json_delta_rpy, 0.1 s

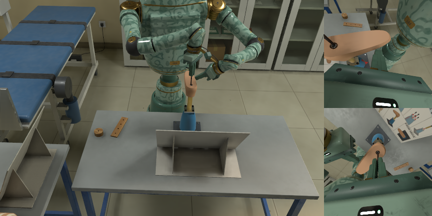R 436 23 1113, 0 0 -100, 73 -68 0, 4. L 354 82 1030, -44 -62 -64, -81 59 -1, 0. Base. Camera 1615 -333 1868, -77 14 -62, 17 99 1

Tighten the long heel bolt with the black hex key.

{"right": {"position": {"x": 0.4, "y": 0.6, "z": -0.2}, "rotation": {"roll": 0.1, "pitch": 0.1, "yaw": 0.4}, "grip": 0.00}}
